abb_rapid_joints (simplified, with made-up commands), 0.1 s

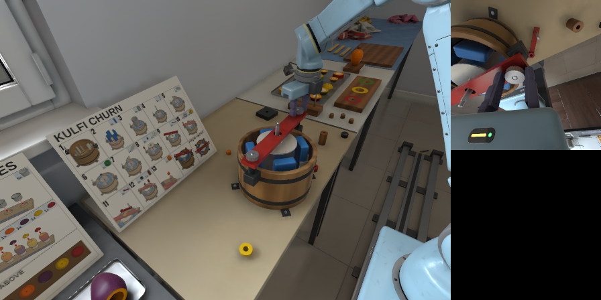R joints 18 25 -16 102 -9 63 142, 482 -245 201, 0 0 -100, -29 -96 0, 36. Torso joints 472. Base. Camera 243 393 564, 52 -59 -62, -78 -62 -6
MoveAbsJ [18.3,25.5,-16.0,101.9,-8.6,63.2,142.2], v10, fine, tool0;
g_MoveTo 35.8;
Set_torso [472.1];
Set_base [0.0,0.0,0.0];

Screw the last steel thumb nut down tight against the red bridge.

MoveAbsJ [23.8,25.9,-8.1,100.3,-13.0,63.6,118.3], v400, fine, tool0;
Set_base [0.1,-0.2,0.0];
